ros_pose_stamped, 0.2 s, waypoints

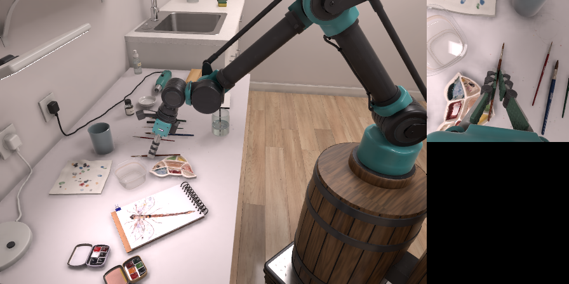R 729 550 27, 26 29 -92, 75 -66 0, 5. Camera -58 871 668, 65 -48 -59, -60 -80 0
pose: {position: {x: 0.7294, y: 0.5503, z: 0.0267}, orientation: {x: -0.892, y: -0.405, z: -0.182, w: 0.081}}
gripper: {position: 0.0054}

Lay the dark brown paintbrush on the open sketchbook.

pose: {position: {x: 0.7226, y: 0.5529, z: 0.0498}, orientation: {x: -0.892, y: -0.405, z: -0.182, w: 0.082}}
gripper: {position: 0.0000}
